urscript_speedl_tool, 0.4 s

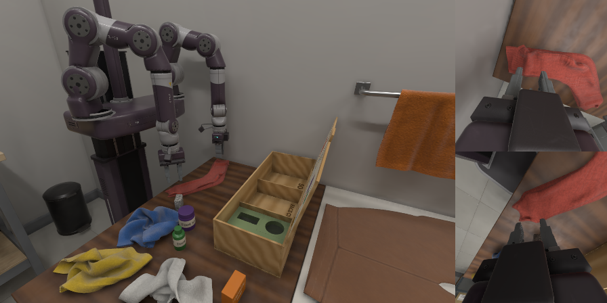R -218 454 754, 1 100 0, 95 -1 32, 36. L -41 457 992, 1 100 0, -22 0 -98, 36. Base. Camera 532, 0 41 91, 100 1 0

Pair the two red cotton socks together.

speedl(in_tool([-0.075, -0.025, -0.051, 0.00, -0.01, 0.65]), a=5) # right
rq_move(156) # right
speedl(in_tool([0.006, 0.043, -0.041, -0.02, 0.00, 0.11]), a=5) # left
rq_move(157) # left
set_base([0.000, 0.000, 0.000])
